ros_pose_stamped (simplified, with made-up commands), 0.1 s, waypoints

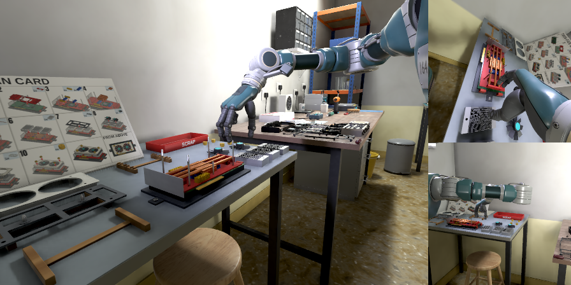R 445 -193 91, 0 -1 -100, 49 87 -1, 66, tips 15 6 125, 24 87 125, 6 87 125, -10 40 66, -21 39 60. Base. Camera 202 399 213, 47 -86 -22, -88 -47 -3
pose: {position: {x: 0.4452, y: -0.1932, z: 0.0908}, orientation: {x: 0.251, y: 0.968, z: -0.006, w: 0.000}}
gripper: {position: 0.0657}
thumb: {thumb_x: 0.0149, thumb_y: 0.0064, thumb_z: 0.1245}
index: {index_x: 0.0239, index_y: 0.0867, index_z: 0.1250}
middle: {middle_x: 0.0063, middle_y: 0.0875, middle_z: 0.1250}
ring: {ring_x: -0.0098, ring_y: 0.0403, ring_z: 0.0661}
little: {little_x: -0.0211, little_y: 0.0387, little_z: 0.0598}
base: {forward: 0.0000, left: 0.0000, turn_left: 0.000}

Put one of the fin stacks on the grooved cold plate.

pose: {position: {x: 0.4323, y: -0.2204, z: 0.0730}, orientation: {x: 0.133, y: 0.991, z: -0.003, w: -0.001}}
gripper: {position: 0.0655}
thumb: {thumb_x: 0.0149, thumb_y: 0.0071, thumb_z: 0.1245}
index: {index_x: 0.0238, index_y: 0.0860, index_z: 0.1250}
middle: {middle_x: 0.0063, middle_y: 0.0877, middle_z: 0.1250}
ring: {ring_x: -0.0099, ring_y: 0.0403, ring_z: 0.0658}
little: {little_x: -0.0209, little_y: 0.0387, little_z: 0.0598}
base: {forward: 0.0005, left: 0.0005, turn_left: 0.001}
